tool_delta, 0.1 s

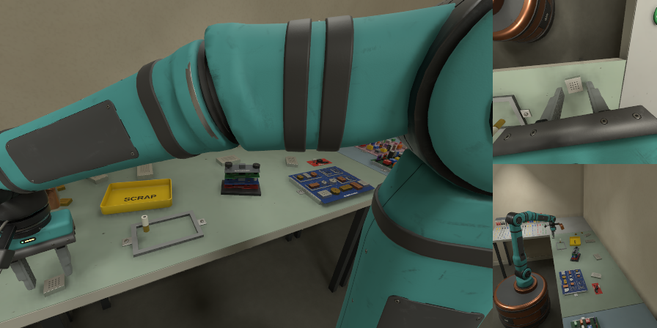R -341 400 284, 0 100 0, -82 0 -58, 43. Base. Camera 436, 4 44 90, 100 -8 0

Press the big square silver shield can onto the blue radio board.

R500499499 B500500500
